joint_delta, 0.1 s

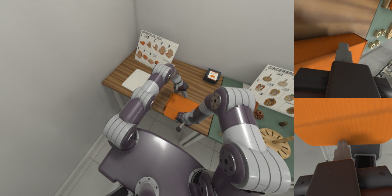R joints -23 26 50 97 -59 -14 84, 367 -7 72, 14 29 -95, 0 -96 -29, 0. L joints -3 83 -12 66 -127 -54 146, 588 14 90, 0 -65 -76, -1 -76 65, 0. Torso joints 817. Base. Camera 2 35 839, 46 27 -84, 50 -87 0

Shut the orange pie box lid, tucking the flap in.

R500525533457524496476500 L499503500497497504501500 T499 B500500500
